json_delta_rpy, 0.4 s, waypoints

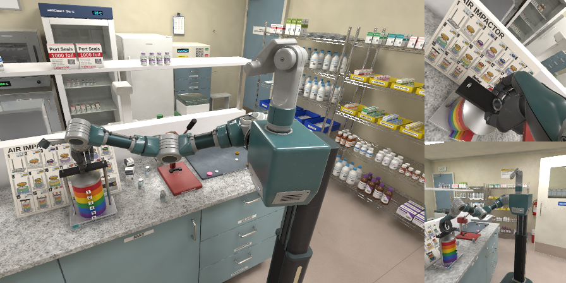R 718 -266 241, -2 -2 -100, 38 -93 1, 35, tips 16 22 124, 21 72 125, 4 72 125, -13 71 121, -28 68 109. Base. Camera 370 620 789, -17 -88 -45, -99 16 5

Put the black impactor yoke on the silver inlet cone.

{"arm": {"position": {"x": 1.2, "y": 1.5, "z": -1.3}, "rotation": {"roll": -0.1, "pitch": 0.2, "yaw": -0.2}, "grip": 0.21, "thumb": {"thumb_x": 2.5, "thumb_y": 18.0, "thumb_z": -4.1}, "index": {"index_x": -0.2, "index_y": -10.5, "index_z": -2.1}, "middle": {"middle_x": 0.2, "middle_y": -6.4, "middle_z": -1.8}, "ring": {"ring_x": -0.6, "ring_y": -3.5, "ring_z": -1.1}, "little": {"little_x": 0.1, "little_y": -0.1, "little_z": 0.0}}, "base": {"forward": 0.0, "left": 0.1, "turn_left": 0.0}}
